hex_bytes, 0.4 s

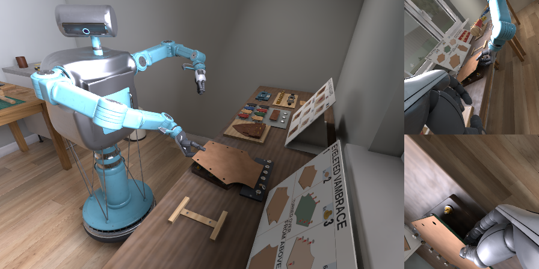R 9 512 768, 89 -11 -44, 9 99 -6, 0, tips 16 39 124, 21 51 125, 4 52 124. L -7 397 1160, 3 99 -15, -22 15 96, 13, tips 18 -27 106, 18 -67 108, 6 -44 74. Base. Camera 569, 1 49 87, 100 -1 0

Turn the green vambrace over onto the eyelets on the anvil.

7FF82180265B7F280CFF88008008008008008007FE7F9803800800800800800800DDE800800800800800800800800800800800800
